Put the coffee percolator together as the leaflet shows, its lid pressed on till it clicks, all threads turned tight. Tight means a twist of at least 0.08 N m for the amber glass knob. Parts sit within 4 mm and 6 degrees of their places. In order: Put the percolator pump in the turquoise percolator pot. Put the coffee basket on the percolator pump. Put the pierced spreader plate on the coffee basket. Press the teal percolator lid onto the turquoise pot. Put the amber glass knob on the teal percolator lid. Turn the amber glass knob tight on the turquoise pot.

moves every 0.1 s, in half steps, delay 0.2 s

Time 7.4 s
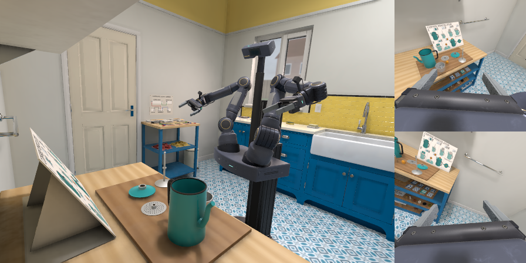C510 R479526603433539436426456551110e587473620 L580512461410542489490505599110e622475544

hold
B502503501
B506511502
B511522504
B516532506
B521541508
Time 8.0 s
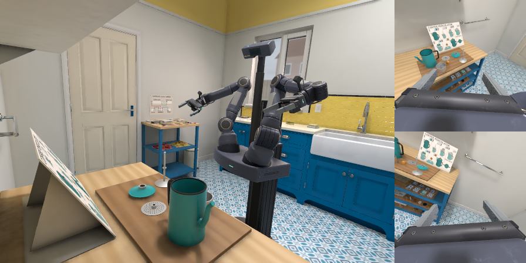C510 R478526598434539436426456551110e587473615 L580511457410542488489505599110e622475539

B525549510
R498500498 B528555511
B530559512
B531560512
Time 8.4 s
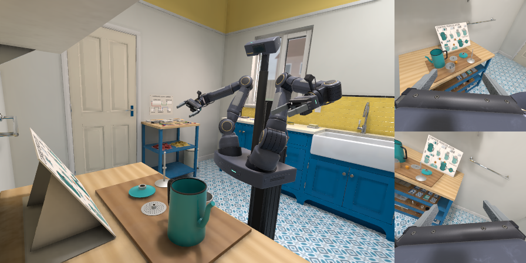C510 R477526576435539434424456549110e585473600 L582511438411542486487505599110e622475524

B530558511
B527554510
B525549510
B522542509
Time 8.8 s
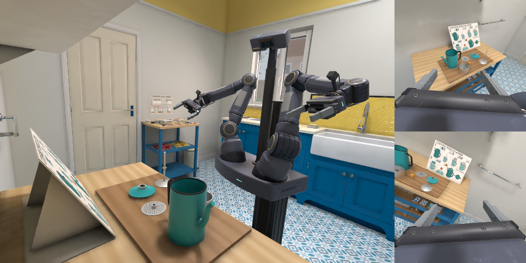C510 R476526540438539432423456546110e583473565 L586512406411542483483505599110e623475492

B517532506
B511522504
B506511502
hold
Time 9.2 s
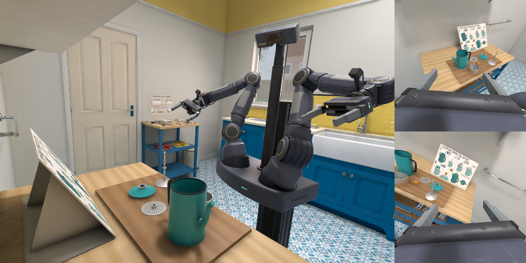C510 R476526521439539431422456544110e583473549 L589512389411542481482505598110e624475476

hold
hold
hold
hold
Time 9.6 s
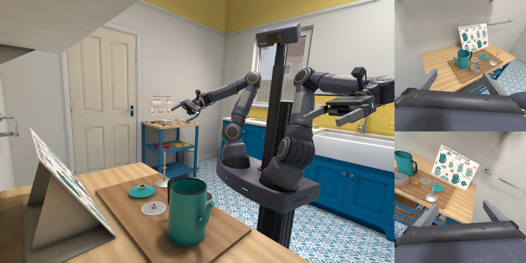C510 R476526521439539431422456544110e582473548 L589512389411542481481505598110e624475475

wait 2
R498498500
R491496494502500502500
R480492488503500505500
R469484482505500509500
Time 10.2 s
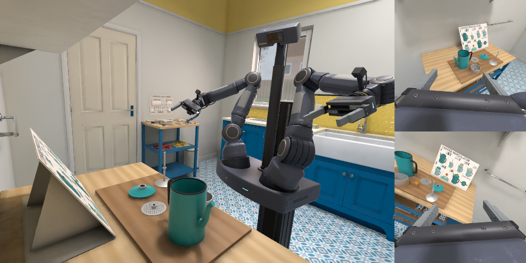C510 R475526521439539431422456544110e582473548 L589512389411542481481505598110e624475475

R460478475506500513500
R450470463505500515500
R443462452507502517500
R442454437507502519500
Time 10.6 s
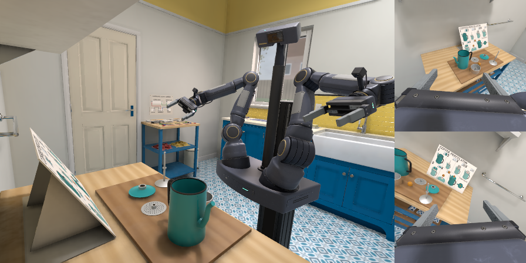C510 R467521516436536432426447542110e577472551 L589512389411542481481505598110e624475475

R442446423504502523500e456498529
R444440411502502523500e450498530
R452436400500502522500
R463442398499506518500
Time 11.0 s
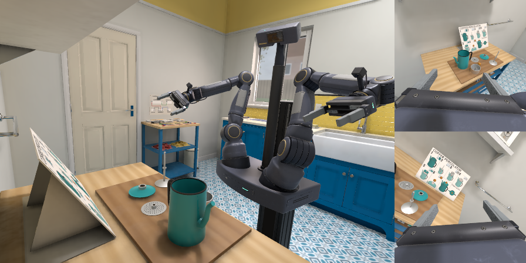C510 R456512503431530434434437541110e571471555 L589512389411542481481505598110e624475475

R470456401500510512500
R479478413503514507500
R487504425509516497500
R497532435514518490500
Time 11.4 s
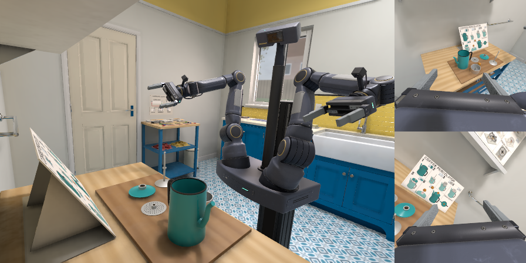C510 R448502482425522438444430543110e558471558 L589512389411542481481505598110e624475475

R510556443522516481500
R528576446527514472500
R544594447527512462500
R550600448518514454500
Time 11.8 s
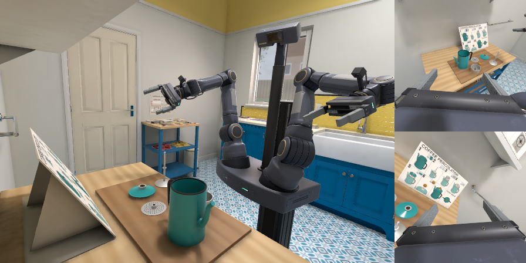C510 R449513467421540453440431540110e541470554 L589512389411542481481505598110e624475475

R542590455504518452500e427508465
R531572465491520456500e431514476
R523558476485522459500e435518487
R524550480485522461500e440522494
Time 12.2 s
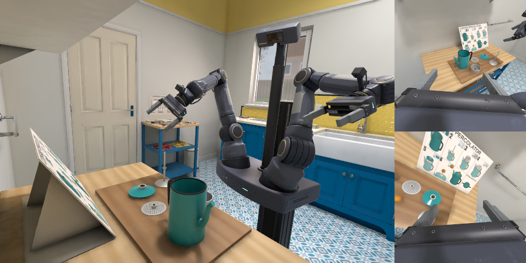C510 R457530458433565464426448543110e530470548 L589512389411542481481505598110e624475475

R523540484486520463500e445524499
R522532488486520465500e451524502
R520522491487518469500e456524507
R517518495488516474500e462524508
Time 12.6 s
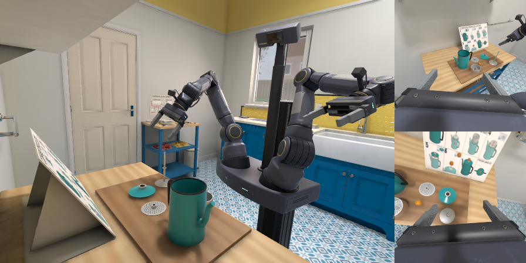C510 R462540453448578465423475559110e517475546 L589512389411542481481505598110e624475475

R515512496490514478500e468520509
R513508498493512481500e475518506
R511504498495508485500e483514505
R508502499495504491500e489510504
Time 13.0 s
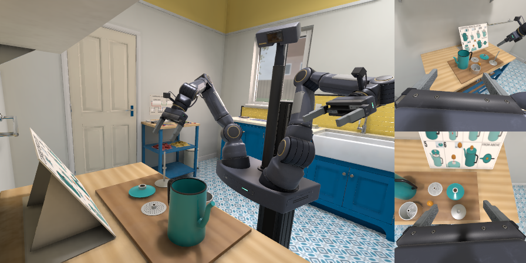C510 R466544452460584464429496570110e508480548 L589512389411542481481505598110e624475475

R504500501499502496500
hold
hold
hold
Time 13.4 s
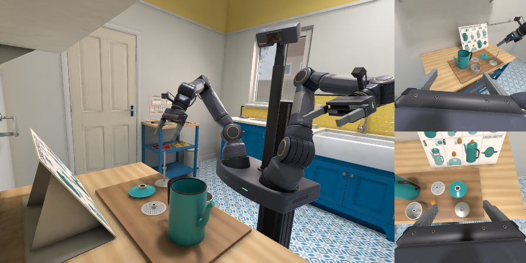C510 R467544452463585463430500572110e506482549 L589512389411542481481505598110e624475475

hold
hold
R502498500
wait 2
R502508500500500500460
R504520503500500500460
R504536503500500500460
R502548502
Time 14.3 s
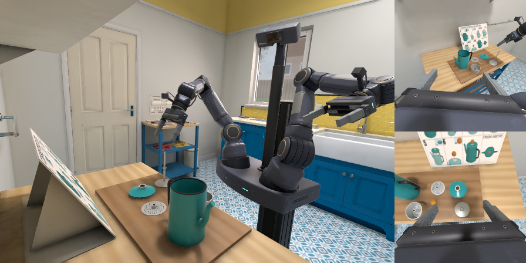C510 R467545452463585464430500572110e506482549 L589512389411542481481505598110e624475475

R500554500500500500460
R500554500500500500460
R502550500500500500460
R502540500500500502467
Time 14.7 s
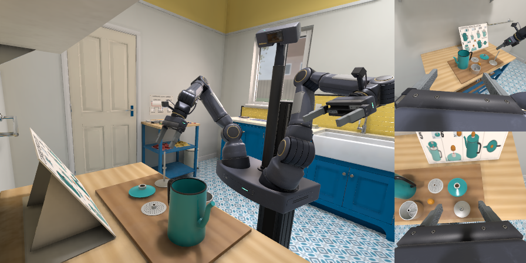C510 R467556452463585464430500572073e502484547 L589512389411543481481505598110e624475475

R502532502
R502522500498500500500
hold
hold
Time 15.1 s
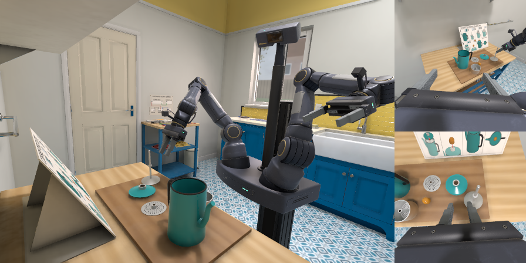C510 R467563452462585464430499571033e500485546 L589512389411543481481505598110e624475475

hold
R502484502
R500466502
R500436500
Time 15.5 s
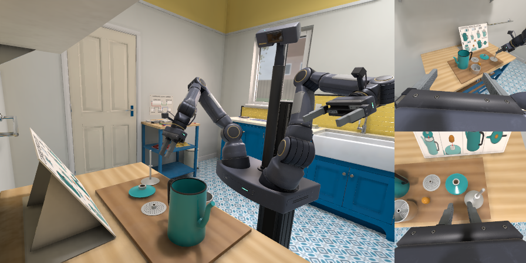C510 R467565452463585463430500572033e500485546 L589512389411542481481505598110e624475475

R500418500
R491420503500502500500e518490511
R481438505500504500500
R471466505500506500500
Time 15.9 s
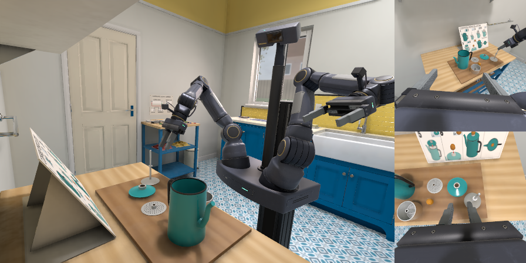C510 R467553452462585463430500572033e505482548 L589512389411542481481505598110e624475475

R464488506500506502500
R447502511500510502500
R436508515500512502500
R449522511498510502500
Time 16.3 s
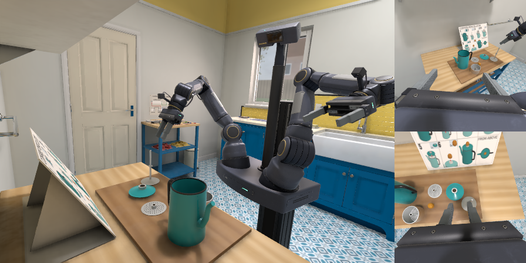C510 R461545453461585464433500574033e505483549 L589512389411542481481505598110e624475475

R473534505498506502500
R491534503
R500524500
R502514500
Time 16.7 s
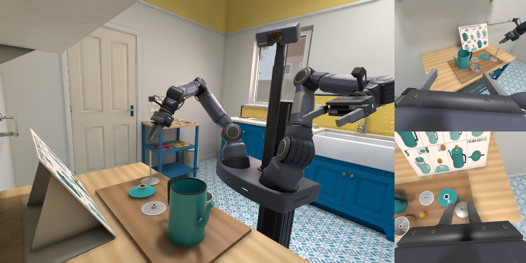C510 R451550456458584466438500579033e500486548 L589512389411543481481505598110e624475475

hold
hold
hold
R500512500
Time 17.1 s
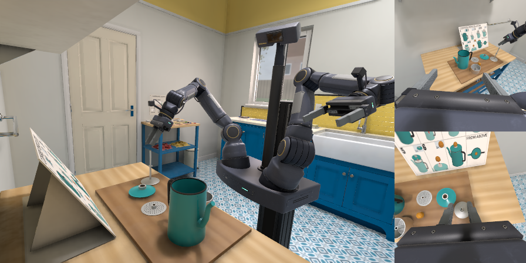C510 R450553456458584466438500579033e500486548 L589512389411543481481505598110e624475475

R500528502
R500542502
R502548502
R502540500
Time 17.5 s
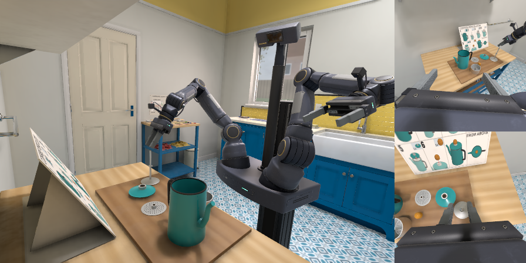C510 R450557456458584466438500579033e499487547 L589512389411543481481505598110e624475475

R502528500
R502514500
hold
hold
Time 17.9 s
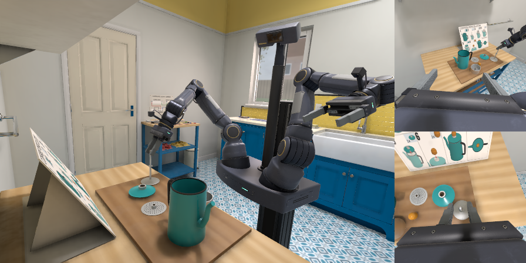C510 R450565456458584466438500579033e496489546 L589512389411543481481505598110e624475475

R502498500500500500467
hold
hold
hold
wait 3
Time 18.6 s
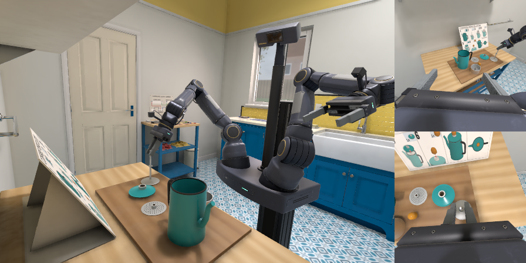C510 R450565456458584466438500579013e496489546 L589512389411543481481505598110e624475475

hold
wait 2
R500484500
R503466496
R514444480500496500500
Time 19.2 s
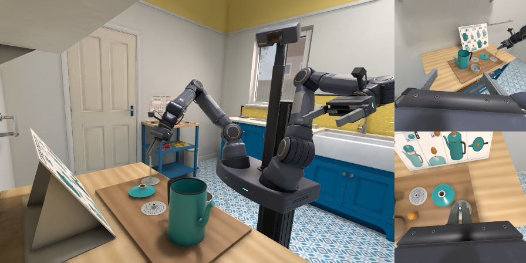C510 R450564456458584466438500579007e497489546 L589512389411543481481505598110e624475475

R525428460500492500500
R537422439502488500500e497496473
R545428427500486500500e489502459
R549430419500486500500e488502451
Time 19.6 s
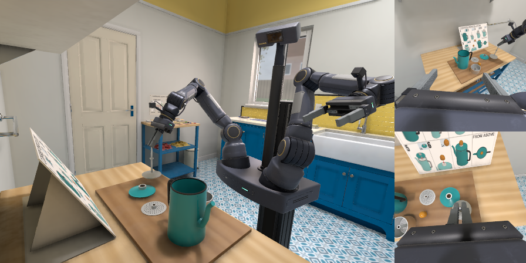C510 R454552450459584465435500576007e498487545 L589512389411542481481505598110e624475475

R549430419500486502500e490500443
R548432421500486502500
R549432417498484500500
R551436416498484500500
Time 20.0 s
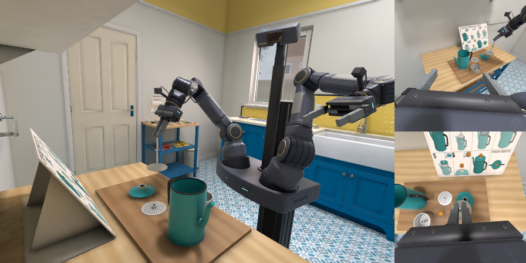C510 R465536431463584461427500568007e495487532 L589512389412543481481505598110e624475475

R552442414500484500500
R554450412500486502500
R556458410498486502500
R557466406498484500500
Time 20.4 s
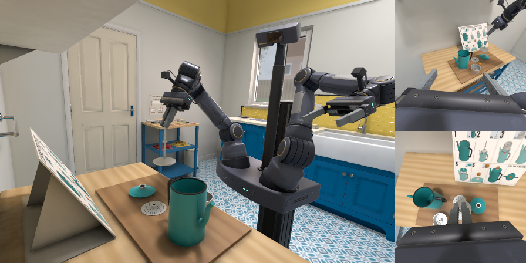C510 R475524412468584457419500559007e495488515 L589512389412543481481505598110e624475475

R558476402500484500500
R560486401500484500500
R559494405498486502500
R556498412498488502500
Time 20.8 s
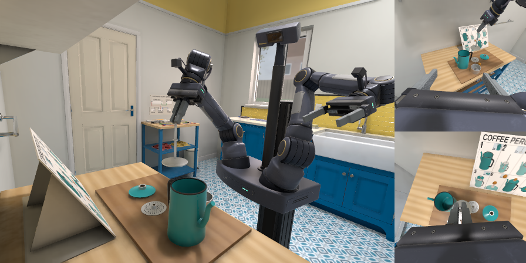C510 R487519392474585454413500550007e500492494 L589512389412543481481505598110e624475475

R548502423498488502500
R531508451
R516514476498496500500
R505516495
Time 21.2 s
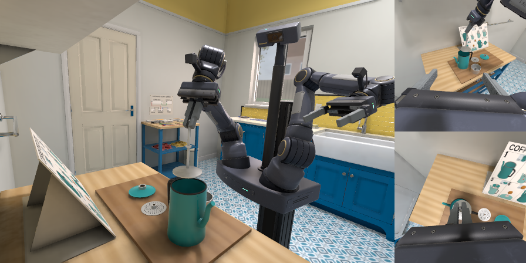C510 R496519376477584451410500543007e507496480 L589512388412543481481505598110e624475475

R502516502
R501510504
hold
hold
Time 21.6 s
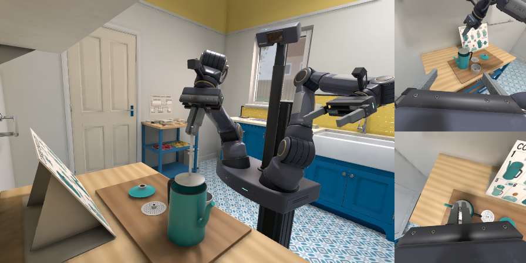C510 R497523374477584451409500542007e507498478 L589512388411543481481505598110e624475475

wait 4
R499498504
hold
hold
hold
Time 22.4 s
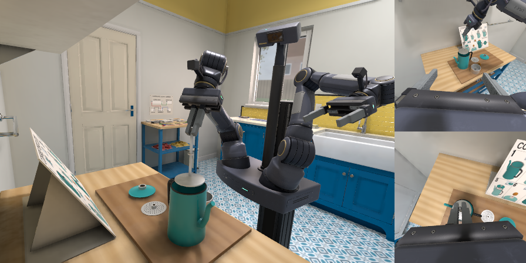C510 R497523375477584451409500542007e507498478 L589512388411543481481505598110e624475475

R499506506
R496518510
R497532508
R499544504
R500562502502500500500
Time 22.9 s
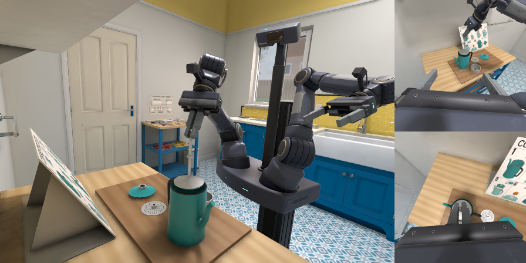C510 R497527375477584451409500542007e505498480 L589512389411542481481505598110e624475475

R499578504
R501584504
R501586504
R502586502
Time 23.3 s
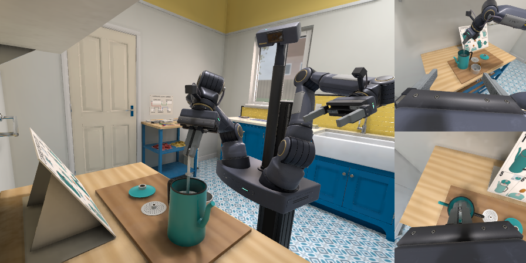C510 R496543375477584451409500542007e500501481 L589512388411543481481505598110e624475475

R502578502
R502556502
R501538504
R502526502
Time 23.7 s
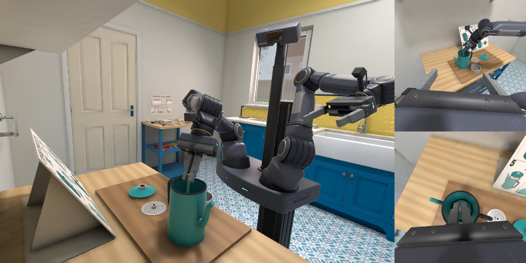C510 R497558375477584451409500542007e497505481 L589512388411543481481505598110e624475475

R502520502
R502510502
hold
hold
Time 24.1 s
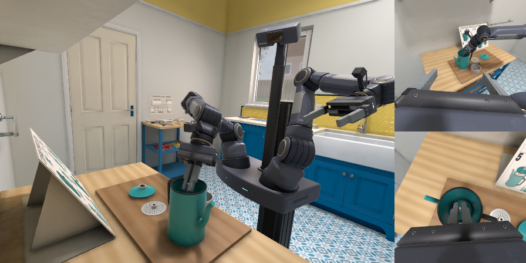C510 R497564375477584451409500542007e496507481 L589512388411543481481505598110e624475475

R500500502500500500517
hold
hold
hold
hold
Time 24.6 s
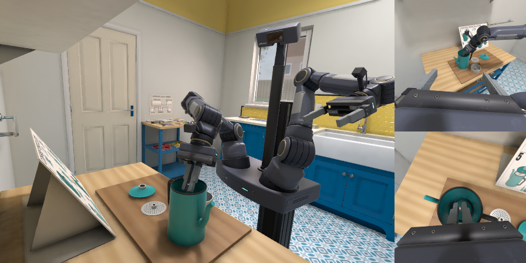C510 R497564375477584451409500542015e496507481 L589512389411542481481505598110e624475475

hold
R501486504
R501470504
R503450505
R504440511500498500506
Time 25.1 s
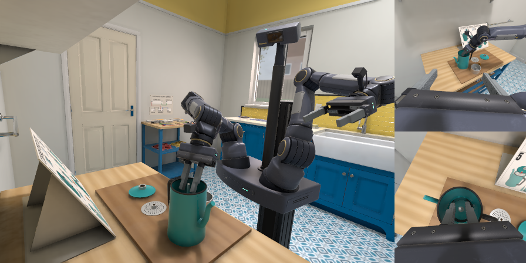C510 R496562376477584451409500542024e496506481 L589512388411543481481505598110e624475475

R513450531
R517472554500496500500e484476548
R525500575498492500500
R528524586498490500500
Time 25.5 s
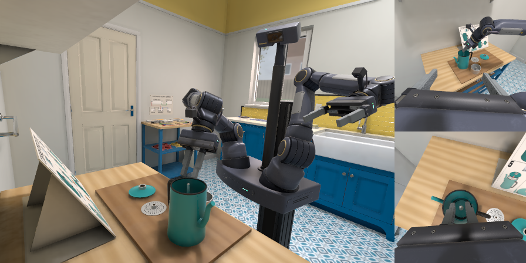C510 R498553380478584451409500541030e496501487 L589512388411542481481505598110e624475475

R528548584500490500500
R525562575500490500500
R524570569500492500500
R522568559500492500500
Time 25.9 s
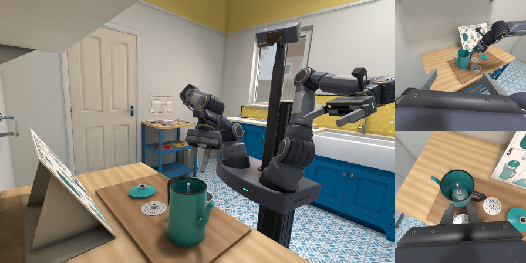C510 R503557394480584449407500536030e492498498 L589512389411542481481505598110e624475475

R516560537
R507554519
R503538507
R502524502
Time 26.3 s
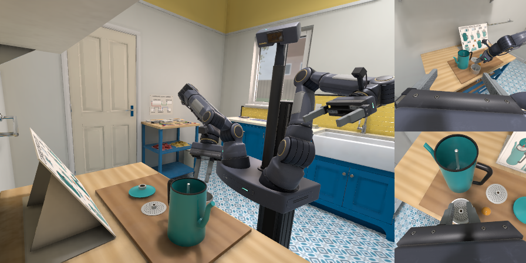C510 R507573406483583447405500530030e489498505 L589512389411542481481505598110e624475475

R502510502
R502504502
hold
hold
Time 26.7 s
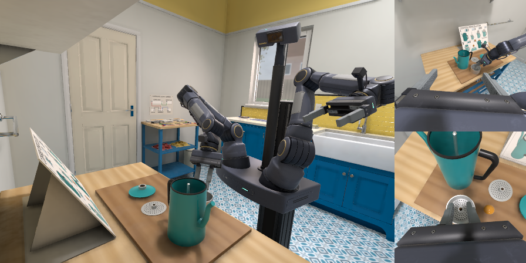C510 R507577406483584448405500530030e488499504 L589512389411543481481505598110e624475475

hold
hold
hold
R500498500
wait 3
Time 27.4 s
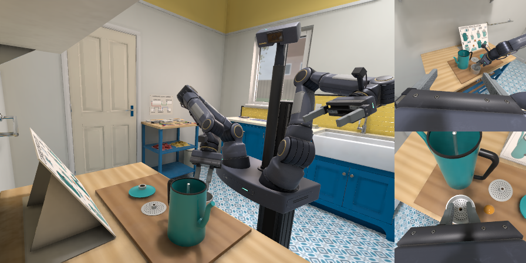C510 R507578406483584448405500530030e488499504 L589512389411543481481505598110e624475475

R502512500
R502524500
R502538500
R502540500
R502538500e488524488
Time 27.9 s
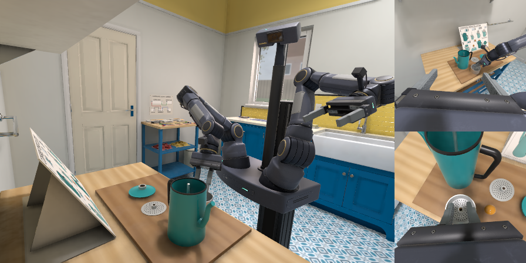C510 R507581406483584448405500530030e488501502 L589512389411543481481505598110e624475475

R502524500e491518492
R502512502
R502502502
hold
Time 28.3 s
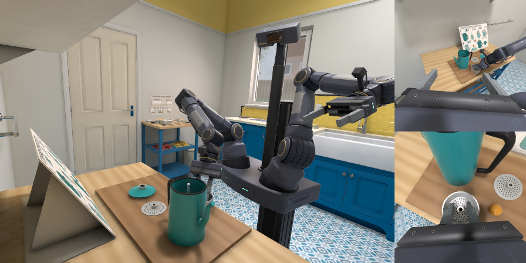C510 R507588406483584448405500530030e486504500 L589512389411543481481505598110e624475475

R500498502500498500470
hold
hold
hold
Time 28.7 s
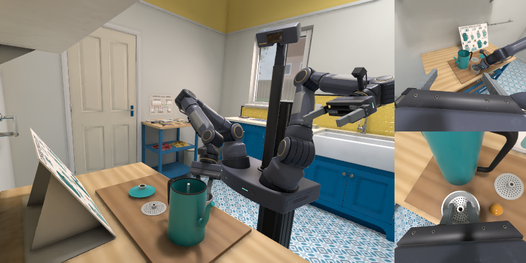C510 R507588406484584448404500530030e486505500 L589512389411543481481505598110e624475475

hold
hold
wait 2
R502484502
R502466502
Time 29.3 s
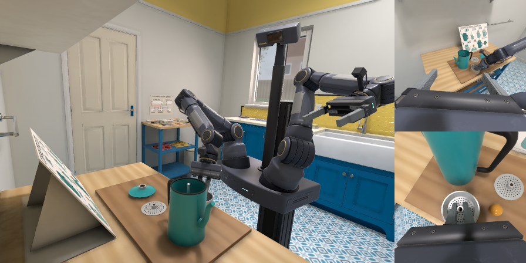C510 R507588406484584448404500530014e486505500 L589512389411543481481505598110e624475475

R500434500
R500412500
R502392502
R502388502
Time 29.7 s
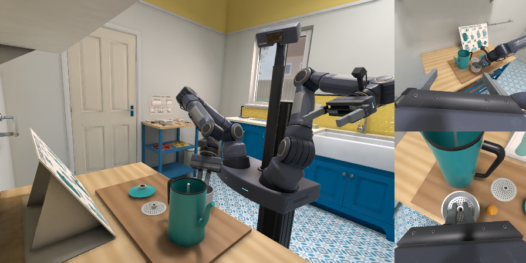C510 R507576406484584448404500530014e489499504 L589512389411543481481505598110e624475475

R499384496500502500500e514474523
R496388487
R488406463500504500500
R480428438500508500500
